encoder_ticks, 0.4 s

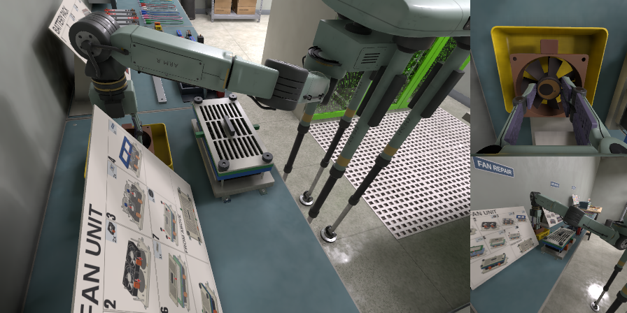R joints -42 112 91 61 71 100 70, 840 107 85, 0 0 -100, -100 0 0, 44. Torso joints 567. Base. Camera 769 623 513, -29 -65 -70, -94 31 9
1568,3320,3081,2742,2850,3183,2842,44,567,0,0,2048

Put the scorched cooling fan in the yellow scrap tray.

1552,3293,3091,2784,2863,3148,2824,35,567,0,0,2048
